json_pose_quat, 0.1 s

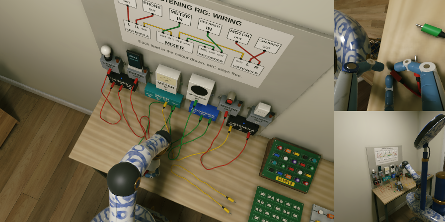R 351 74 14, -53 18 -83, 79 -26 -56, 25, tips 0 -21 132, 18 10 132, -18 10 132. Base. Camera 199 -92 1282, 35 13 -93, 38 -92 1
{"arm": {"position": [0.351, 0.074, 0.014], "rotation": [0.237, -0.777, -0.558, 0.170], "gripper": 0.025, "thumb": [0.000, -0.021, 0.132], "index": [0.018, 0.010, 0.132], "middle": [-0.018, 0.010, 0.132]}, "base": [0.000, 0.000, 0.000]}

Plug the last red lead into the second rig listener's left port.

{"arm": {"position": [0.351, 0.075, 0.013], "rotation": [0.237, -0.777, -0.558, 0.171], "gripper": 0.027, "thumb": [0.000, -0.020, 0.132], "index": [0.019, 0.011, 0.133], "middle": [-0.018, 0.011, 0.133]}}
